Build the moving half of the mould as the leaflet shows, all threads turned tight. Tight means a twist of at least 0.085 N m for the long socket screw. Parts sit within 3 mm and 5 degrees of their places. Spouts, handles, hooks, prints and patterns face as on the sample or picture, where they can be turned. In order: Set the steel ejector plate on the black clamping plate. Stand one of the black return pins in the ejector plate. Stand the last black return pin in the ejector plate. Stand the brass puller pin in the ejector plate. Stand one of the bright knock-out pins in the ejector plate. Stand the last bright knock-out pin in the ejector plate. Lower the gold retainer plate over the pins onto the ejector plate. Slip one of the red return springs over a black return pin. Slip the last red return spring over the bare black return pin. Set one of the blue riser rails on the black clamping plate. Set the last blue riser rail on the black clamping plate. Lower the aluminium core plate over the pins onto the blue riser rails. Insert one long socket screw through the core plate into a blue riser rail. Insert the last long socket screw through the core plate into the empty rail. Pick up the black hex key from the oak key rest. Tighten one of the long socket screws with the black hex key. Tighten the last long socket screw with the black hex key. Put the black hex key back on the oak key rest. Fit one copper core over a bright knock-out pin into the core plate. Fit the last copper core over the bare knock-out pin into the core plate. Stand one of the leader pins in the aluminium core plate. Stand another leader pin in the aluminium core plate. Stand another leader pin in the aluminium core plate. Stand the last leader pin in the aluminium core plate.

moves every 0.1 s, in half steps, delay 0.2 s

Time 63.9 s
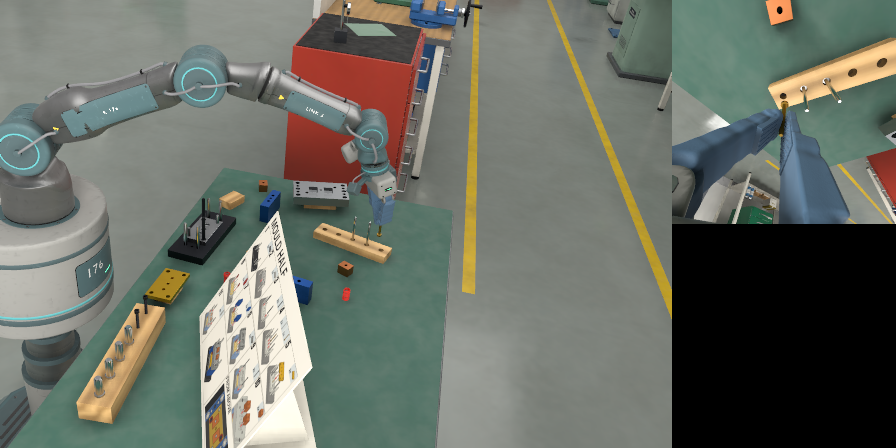C533 R550702578524596511456501590004e441611565

R361492470500470503500
R358498470500468503500
R355498476500466503500
R354500483500466503500
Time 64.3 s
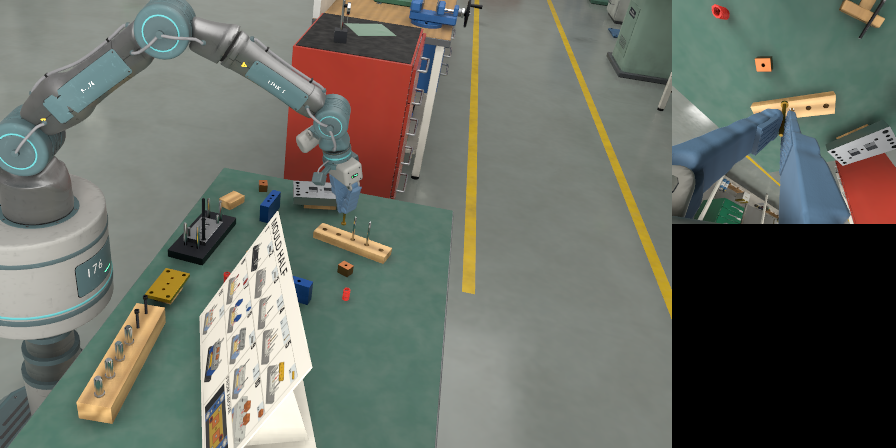C533 R524697573522596516438501579004e423590561

R354498495500466503500
R354500503500468503500
R356498516500468503500
R357500526500466503500
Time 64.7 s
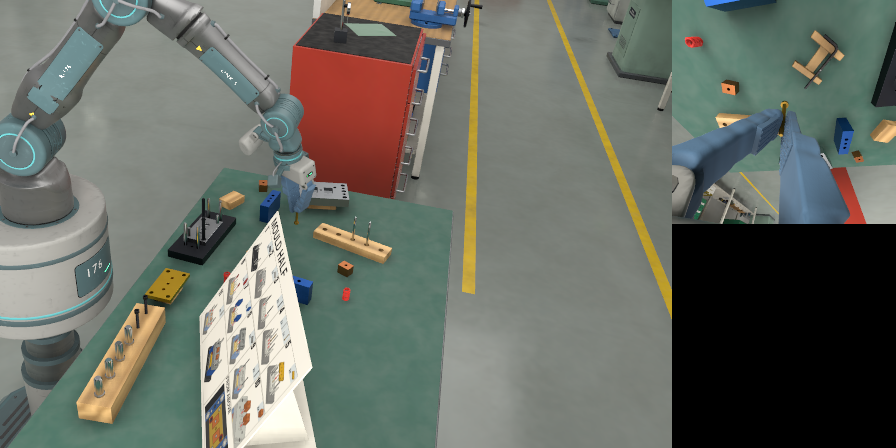C533 R495698570518596520422501562004e406577559

R358498534500466503500
R360500537500468503500
R372498534500470503500
R389498528500472503500
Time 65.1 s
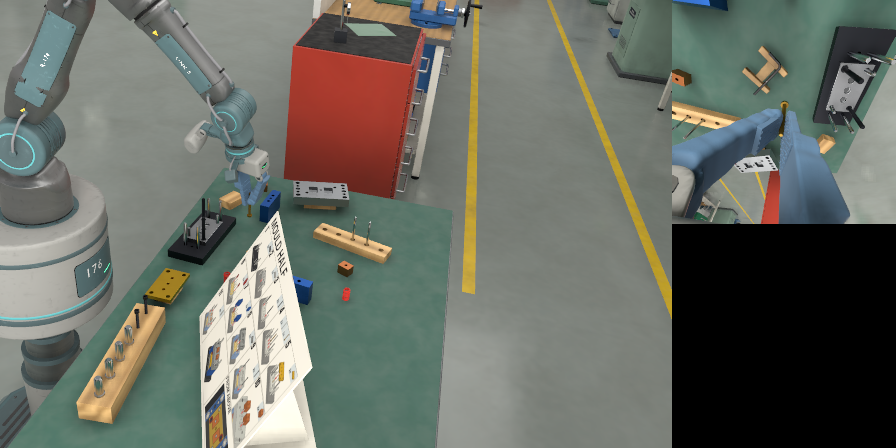C533 R467698575513596523410501543004e389569561

R418498521500480503500
R449500515500488503500
R476500507
R492498503501498501500
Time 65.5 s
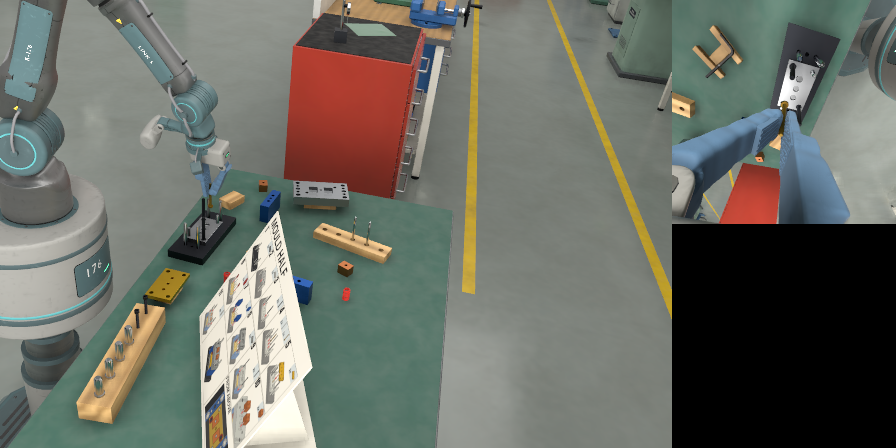C533 R447698580508597524404501528004e378566562

hold
hold
hold
hold
